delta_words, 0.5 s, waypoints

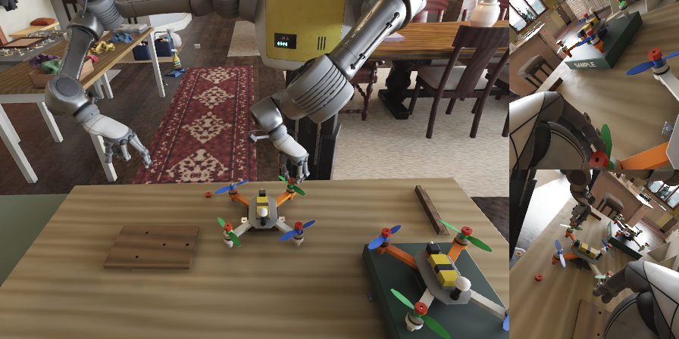R -377 494 728, 1 100 0, 97 -1 -24, 104, tips 9 -10 133, 26 112 135, 7 112 135, -10 44 71. L 103 626 791, 1 100 1, -85 0 53, 13, tips 16 -35 134, 26 -65 135, 7 -64 135, -11 -47 60. Base. Camera 1532, -2 59 80, 100 3 0

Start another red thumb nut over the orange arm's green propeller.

R right 59 down 30 away 25 ccw 24 close 29t503518501i500485500m500482500r500500500 L right 0 open 3t500502500i500499500m500499500r500501500 B500500500
